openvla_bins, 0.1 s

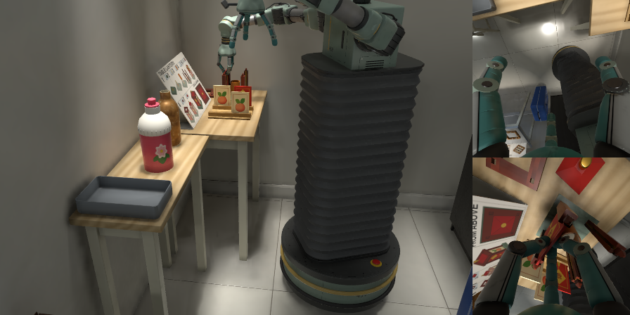R -51 -456 2161, -3 89 45, 98 11 -15, 1, tips 0 -10 147, 5 5 146, -6 5 145. L 49 -392 1364, 2 89 45, -19 -44 88, 142, tips 0 82 147, 71 -41 147, -71 -41 147. Base. Camera 1465, -2 -89 -45

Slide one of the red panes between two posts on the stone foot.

128 129 128 128 128 128 0 128 128 128 128 128 128 128 128 128 128 128 128 128 128 128 255 128 128 128 128 128 128 128 128 128 128 128 128
